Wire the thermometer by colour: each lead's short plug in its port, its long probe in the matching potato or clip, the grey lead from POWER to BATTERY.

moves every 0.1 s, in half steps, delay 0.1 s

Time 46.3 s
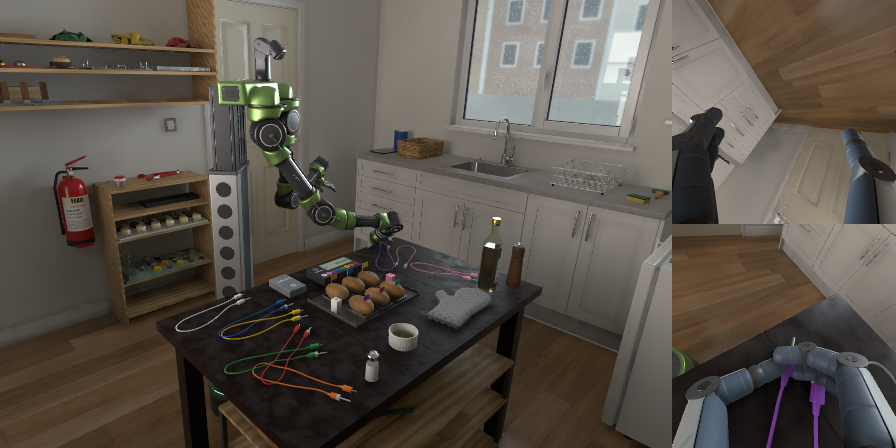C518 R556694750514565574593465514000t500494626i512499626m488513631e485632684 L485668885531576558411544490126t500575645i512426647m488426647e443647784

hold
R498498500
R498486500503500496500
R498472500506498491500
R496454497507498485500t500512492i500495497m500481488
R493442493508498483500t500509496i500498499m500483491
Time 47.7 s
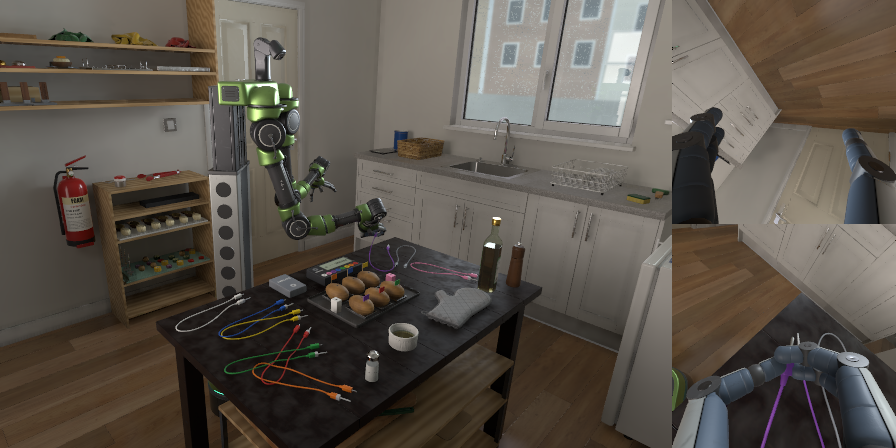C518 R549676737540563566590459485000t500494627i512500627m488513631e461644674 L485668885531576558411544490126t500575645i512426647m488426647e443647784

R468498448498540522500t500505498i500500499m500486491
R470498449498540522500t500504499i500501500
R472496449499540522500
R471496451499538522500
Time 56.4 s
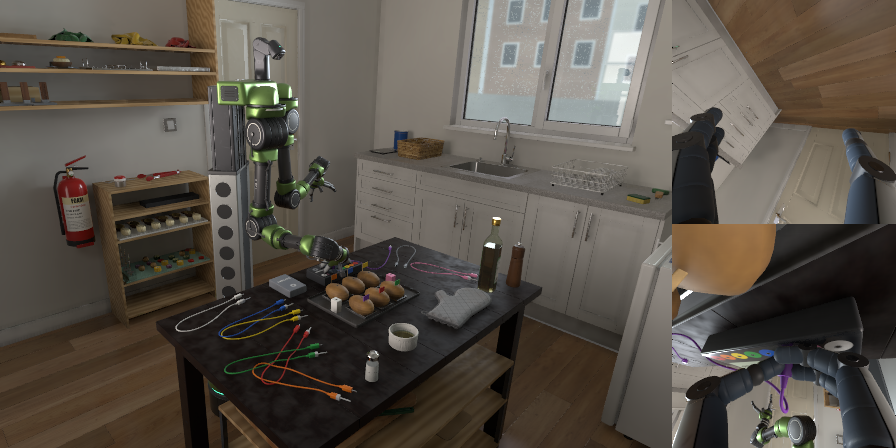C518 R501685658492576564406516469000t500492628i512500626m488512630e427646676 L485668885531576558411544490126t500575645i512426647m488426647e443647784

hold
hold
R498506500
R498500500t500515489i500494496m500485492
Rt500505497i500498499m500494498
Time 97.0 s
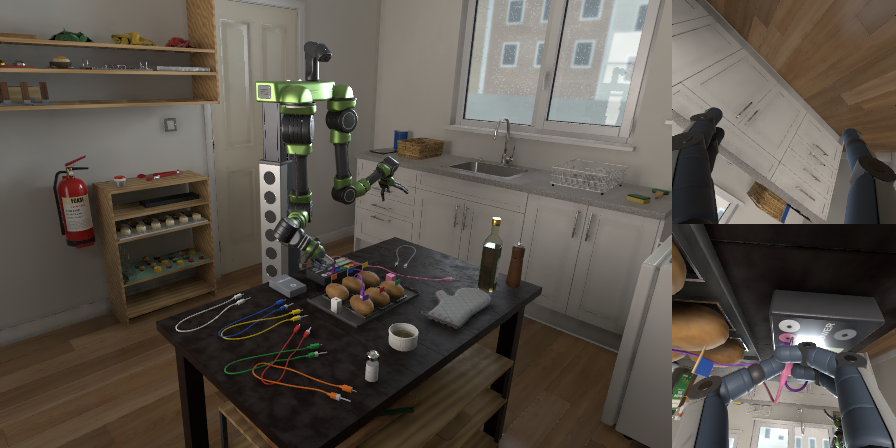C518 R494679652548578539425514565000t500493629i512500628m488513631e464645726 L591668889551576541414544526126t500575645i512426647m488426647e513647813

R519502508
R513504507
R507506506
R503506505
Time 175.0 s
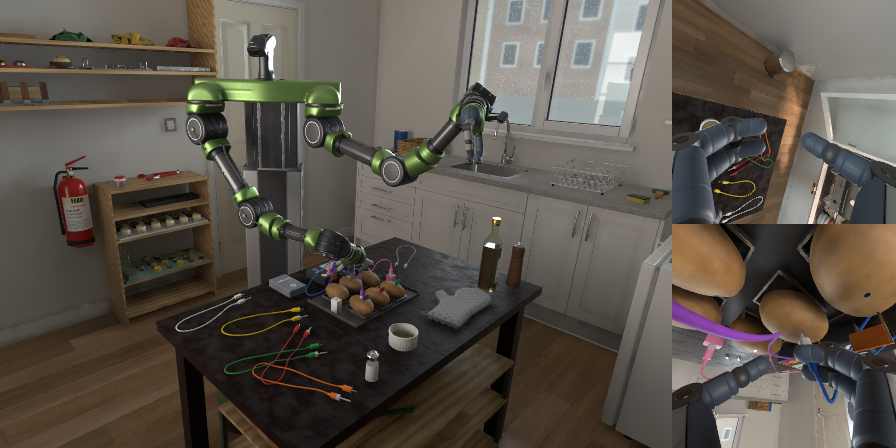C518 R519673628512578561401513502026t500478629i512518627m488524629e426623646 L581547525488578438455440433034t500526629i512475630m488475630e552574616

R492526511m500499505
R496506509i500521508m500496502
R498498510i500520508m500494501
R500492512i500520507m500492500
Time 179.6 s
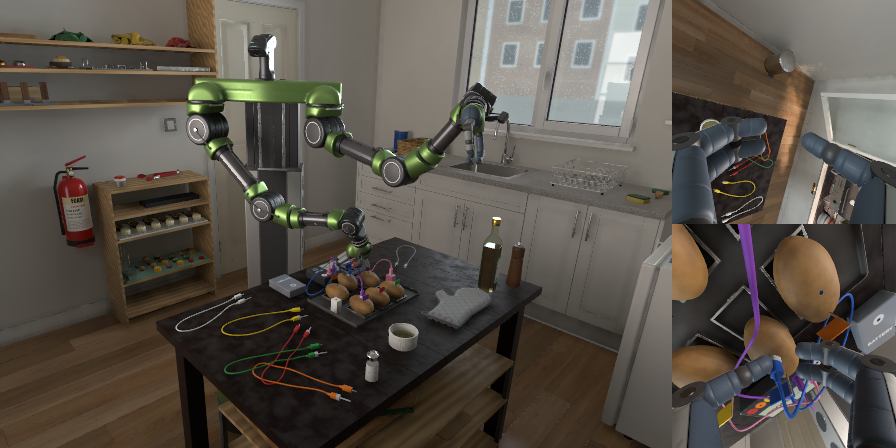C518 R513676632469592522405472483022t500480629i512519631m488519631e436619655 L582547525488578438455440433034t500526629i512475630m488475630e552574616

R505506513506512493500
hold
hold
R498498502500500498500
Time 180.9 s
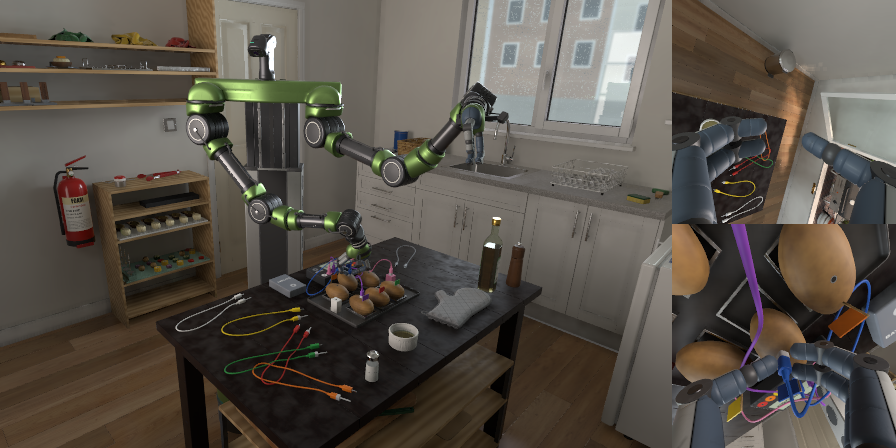C518 R515677634475593527403477489009t500487630i512513631m488512631e434621655 L582547525488578438455440433034t500526629i512475630m488475630e552574616

Rt500499500i500495500m500499500
Ri500495500m500500499
Rt500499499i500495499
Rt500509495i500496497m500493496
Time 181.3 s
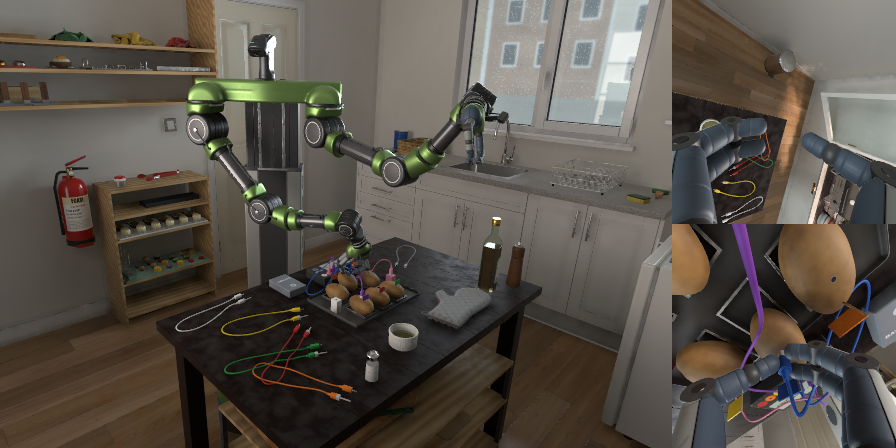C518 R515677634475593527403477489006t500487630i512508631m488511632e434621655 L582547525488578438455440433034t500526629i512475630m488475630e552574616

Rt500516490i500492494m500487493
Rt500520485i500489491m500483490
Rt500517488i500491494
Rm500481488
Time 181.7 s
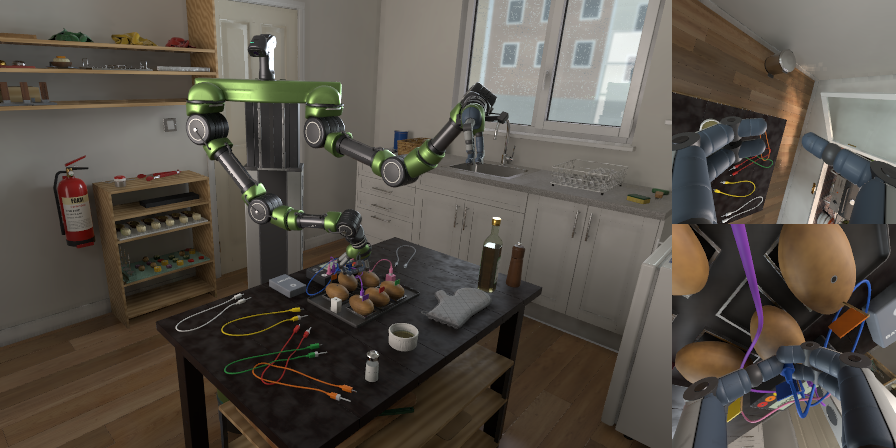C518 R515677634475593527403477489000t500492627i512501626m488512631e434621655 L582547525488578438455440433034t500526629i512475630m488475630e552574616

Rm500480488
Rt500512492i500497498m500483490
Rt500509495i500500501m500485492
Rt500505498i500502502m500488494
Ri500502501
Rt500506497
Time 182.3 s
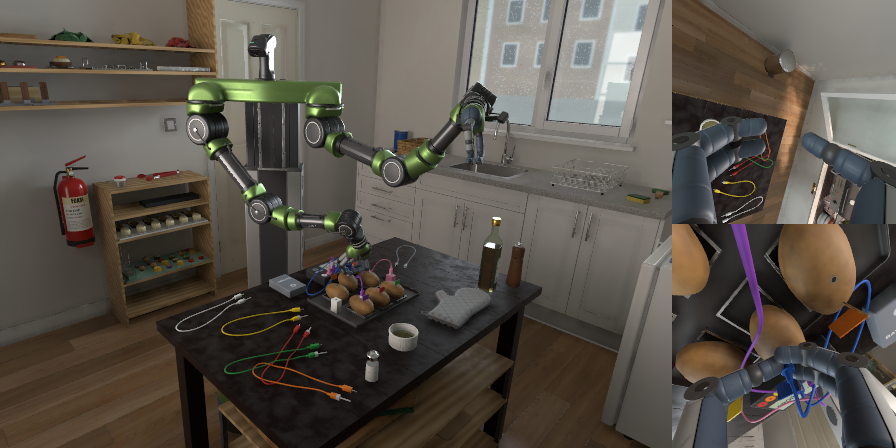C518 R515677634475593527403477489000t500491628i512500627m488512632e434621655 L582547525488578438455440433034t500526629i512475630m488475630e552574616

hold
R499496504t500508496i500499499m500487493
R499492504
R500488502
R500484500498494498500t500509495i500498499m500486492
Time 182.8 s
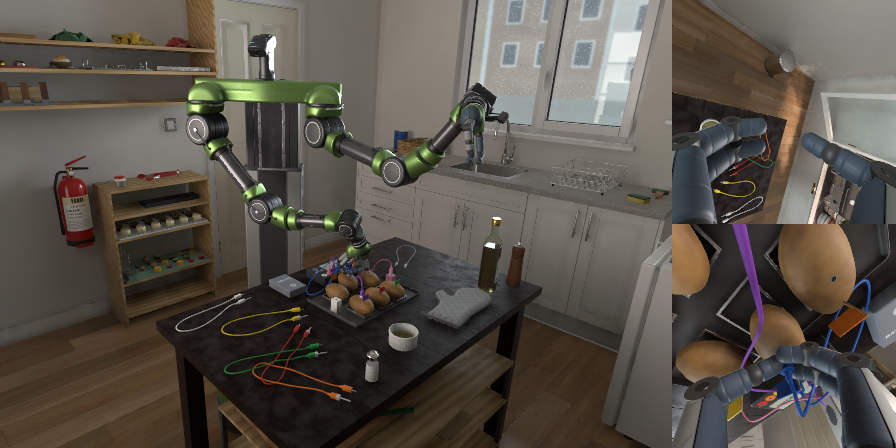C518 R515677634475593527403477489000t500491629i512501627m488512632e434621655 L582547525488578438455440433034t500526629i512475630m488475630e552574616

R503484496495488495500
R507488493491480492500t500511493i500497498m500484490
R510490492490476490500t500513492i500496497m500482489
R512494490488472487500t500514490i500494496m500481487
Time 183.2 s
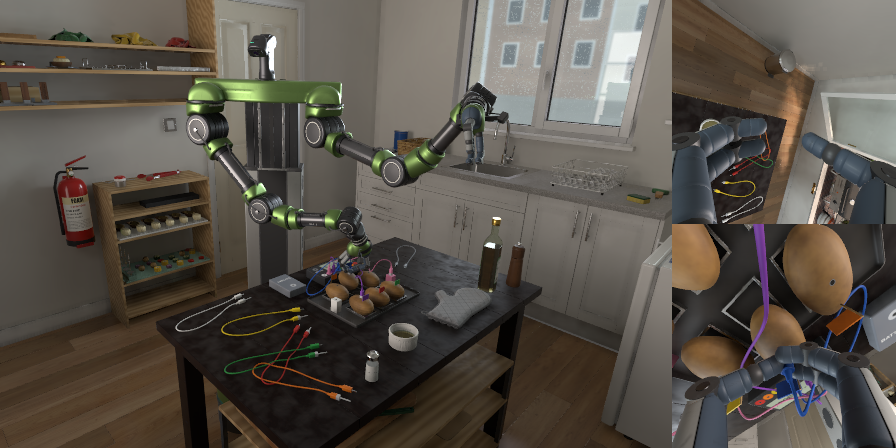C518 R516675633475594524404479483000t500491629i512501627m488512632e434621655 L582547525488578438455440433034t500526629i512475630m488475630e552574616

R510498490488472487500t500515489i500493496m500479487
R510502490490474488500t500516489m500479486
R506506493492480490500i500494496
R503508495495486493500m500478486
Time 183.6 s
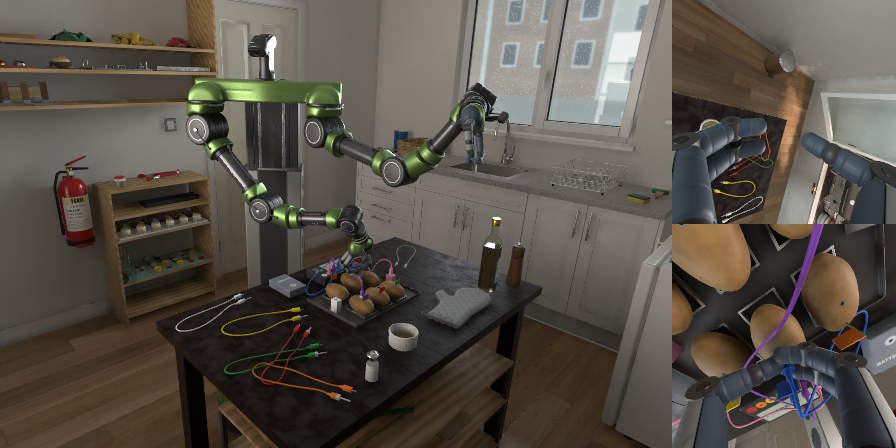C518 R518675631479597514406484469000t500492628i512499626m488512632e435621656 L582547525488578438455440433034t500526629i512475630m488475630e552574616

R500510498496492497500
R500510500
R500508502
hold
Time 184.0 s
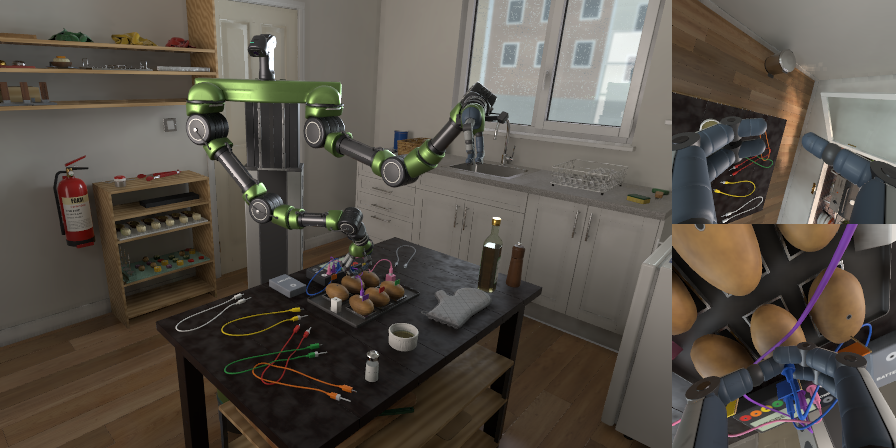C518 R519678630481598510408486463000t500492628i512499626m488512632e435621656 L582547525488578438455440433034t500526629i512475630m488475630e552574616

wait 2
R498498502t500517488i500493495m500477484
R498502502t500518487i500492494m500476483
hold
R498504502t500514491i500494496m500481488
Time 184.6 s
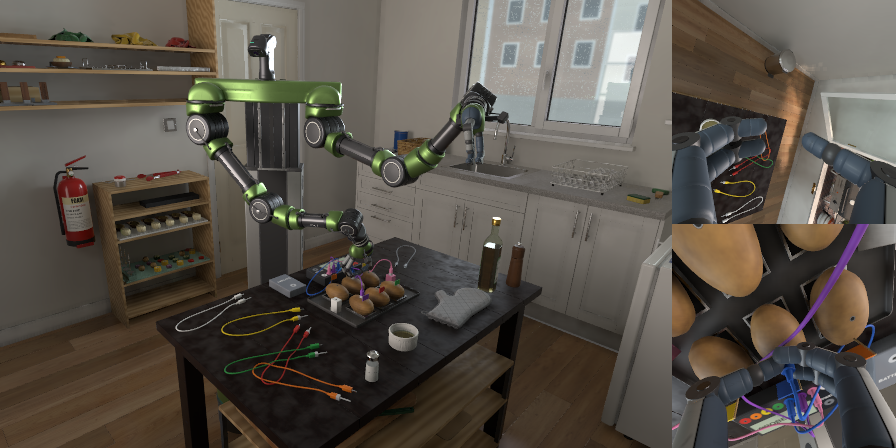C518 R519678630481598510408486463000t500492628i512498626m488512632e435621656 L582547525488578438455440433034t500526629i512475630m488475630e552574616

Rt500505497i500498499m500493497
R497504504t500499500i500501500m500501500
Rt500498500i500503500m500502500
Rt500496500i500504500m500503500
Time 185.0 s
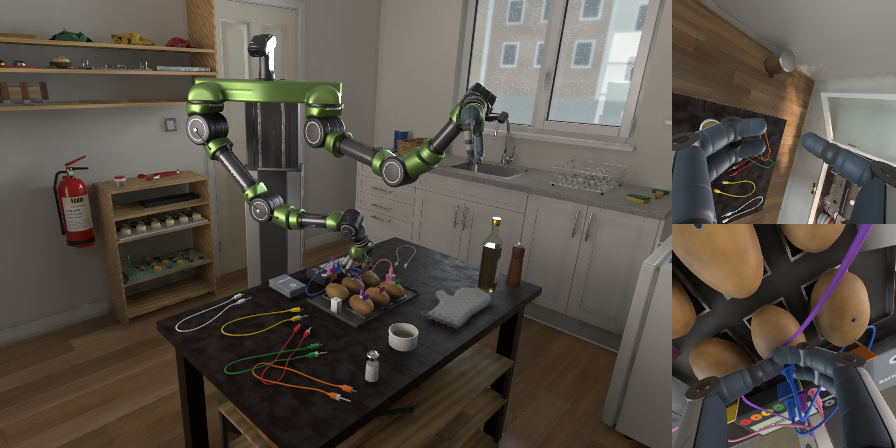C518 R519678629481598510408486463000t500492628i512499627m488513632e435620655 L582547525488578438455440433034t500526629i512475630m488475630e552574616

Rt500495500i500505500m500504500
Rt500488501i500516503m500509499
Rt500490501i500516503m500505499
Rt500494501i500513503m500502499
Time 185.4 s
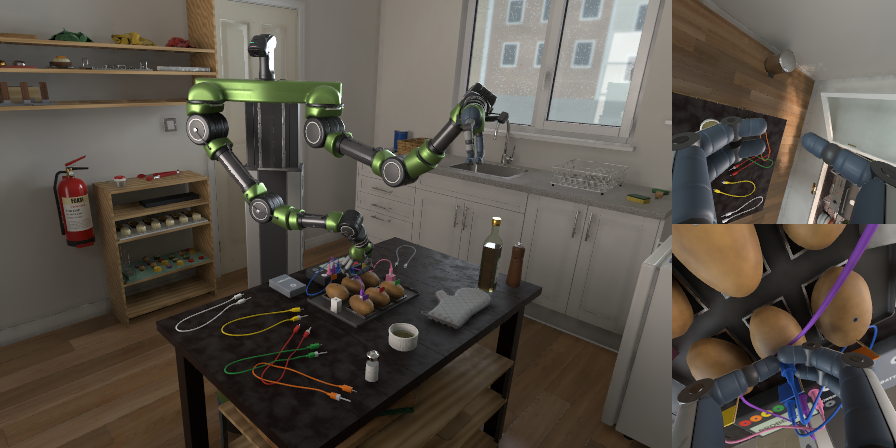C518 R519679630481598510408486463009t500485629i512505627m488518632e435621656 L582547525488578438455440433034t500526629i512475630m488475630e552574616

Rt500499500m500499499
Ri500503501
hold
Rm500499500
hold
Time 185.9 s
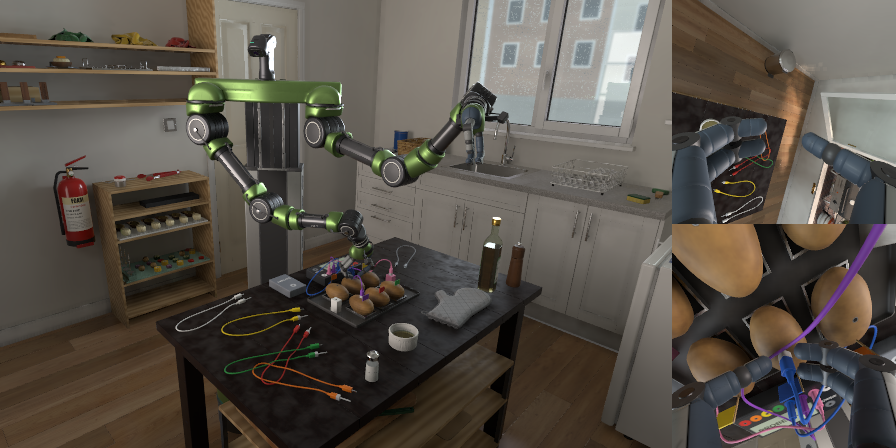C518 R519679630481598510408486463022t500480629i512518630m488519631e435621656 L582547525488578438455440433034t500526629i512475630m488475630e552574616

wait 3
Rt500503499i500498499m500498499
R498496500t500504498m500497499
R498488491t500501499i500500499m500499499
R498480481t500495500i500505500m500504500
R499468467t500492502i500508501m500508501
R499458455t500493501
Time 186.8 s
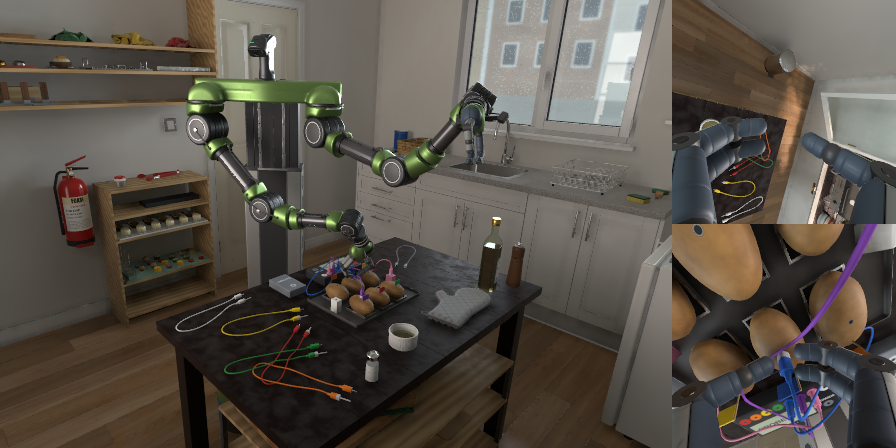C518 R519678628481598510408486463020t500481628i512518629m488518630e435620655 L582547525488578438455440433034t500526629i512475630m488475630e552574616

R498442438
R499426424m500502500
R496410422498500498500
R493398427497502495500
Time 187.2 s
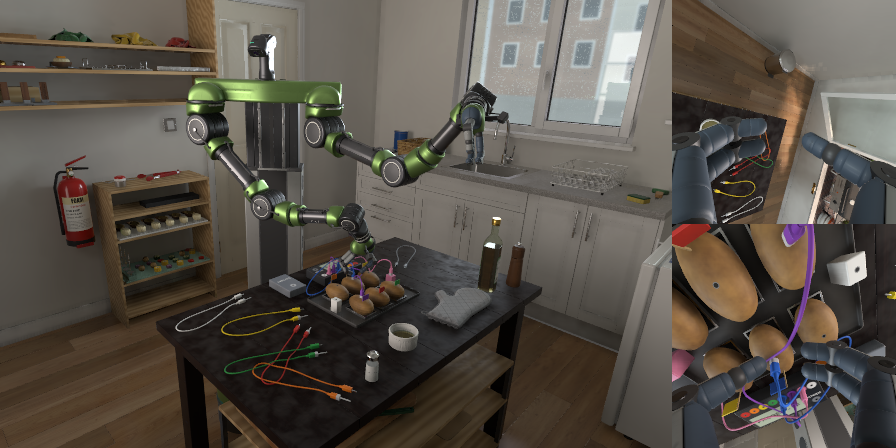C518 R519669618481598510408486463033t500474629i512525630m488525631e438615649 L582547525488578438455440433034t500526629i512475630m488475630e552574616

R487390434493506493500
R483388435490508490500
R477392434488512487500
R474394429486514487500
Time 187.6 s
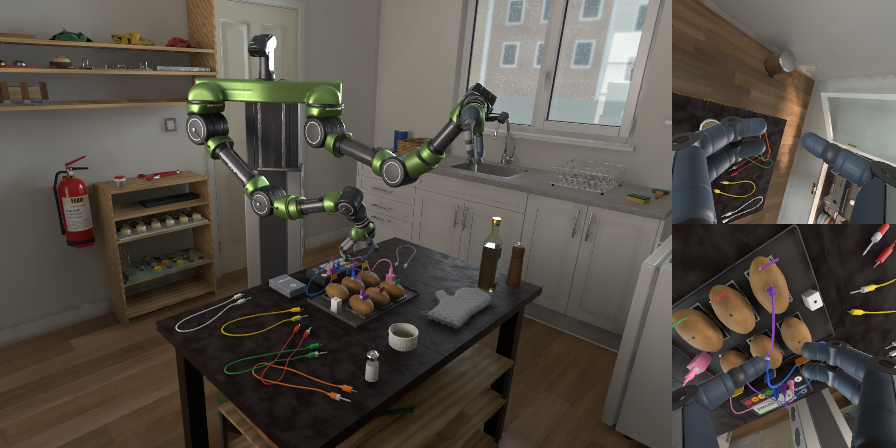C518 R518651605485599507407489466034t500474629i512525630m488525631e439610643 L582547525488578438455440433034t500526629i512475630m488475630e552574616

R472398427487514485500
R473400425485514485500 L495500503
R471402423485514485500 L487508501500500498500
R471402425485514485500 L477520503501500496500
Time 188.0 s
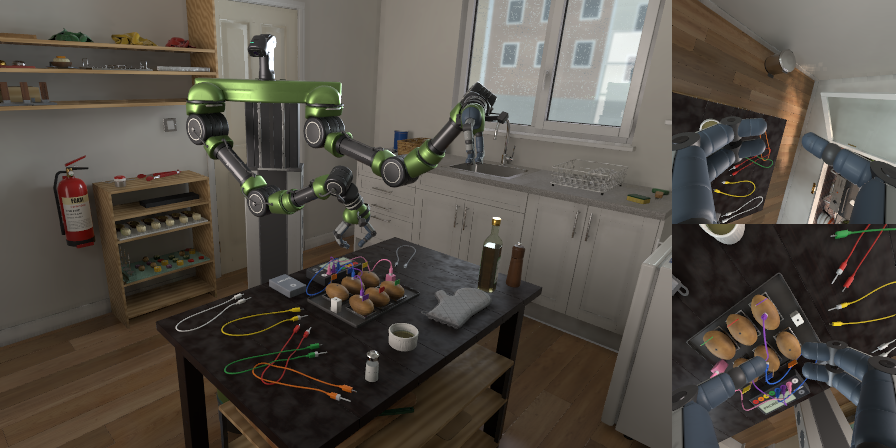C518 R514633592495600500403495474034t500474629i512525630m488525631e436608637 L582547525488578438455440433034t500526629i512475630m488475630e552574616

R471400423487514485500 L465534503504500493500
R471400425487514483500 L453546502504502491500
R471400425485516483500 L435564499507502485500
R471402425485516483500 L420578500508502481500
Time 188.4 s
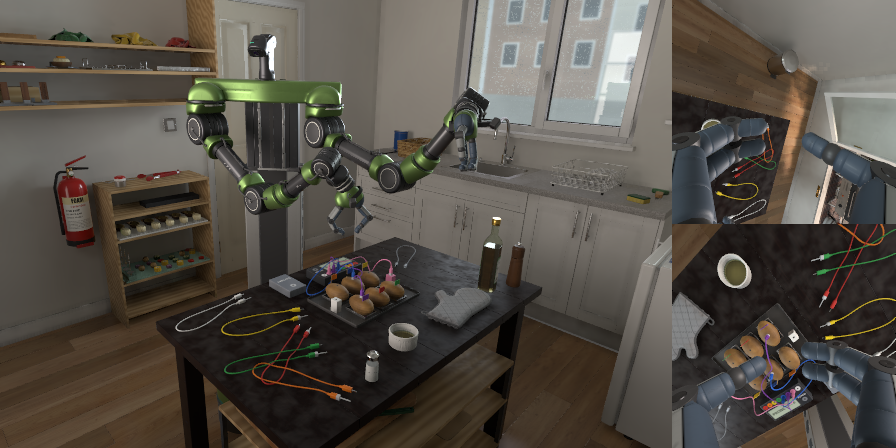C518 R510615578504600492402503483034t500474629i512525630m488525631e435604630 L577553525490579440453443433034t500526629i512475630m488475630e549580615

R471402425485516485500 L408590499510502480500
R471402425485514485500 L406594501510502480500
R473400423485514485500 L406596501510504480500
R473400425485514485500 L406596501510504480500
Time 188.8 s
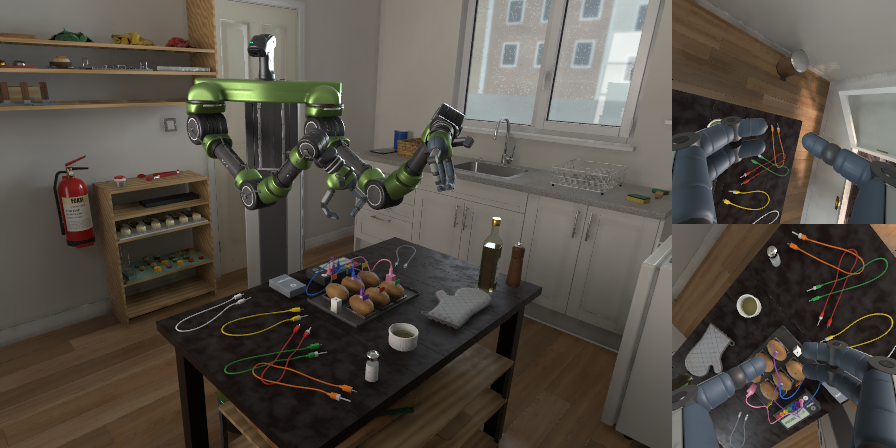C518 R505598564513598482401512492034t500474629i512525630m488525631e433598623 L563568525499583444446453430034t500526629i512475630m488475630e538595614

R473402425485514483500 L406594499510502480500
R471402425485514483500 L406596499510502480500
R471402425485516483500 L404596499510502480500
R471400425483516484500 L404596501511504478500
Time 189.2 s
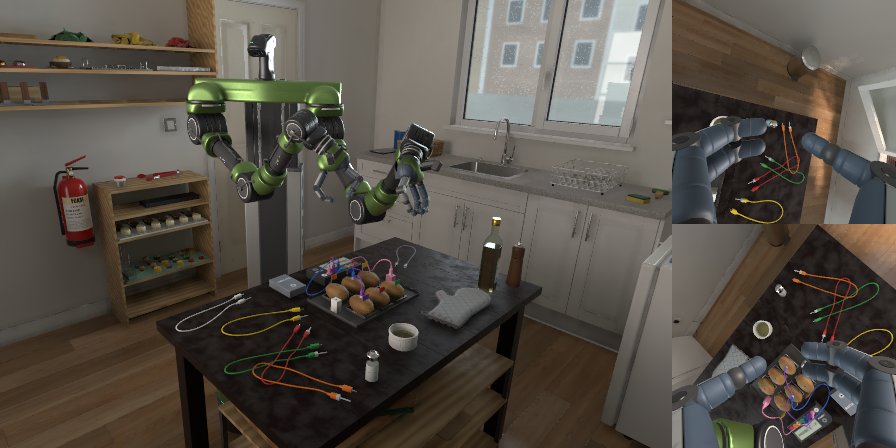C518 R501581550521594473402521499034t500474629i512525630m488525631e431589616 L547586524509586449440464429034t500526629i512475630m488475630e524608615

R473402425483516484500 L404594501510504480500
R472404427485514485500 L406596501510502480500
R474414437487512485500 L406596499510502480500
R478430448488510487500 L406596499511502478500
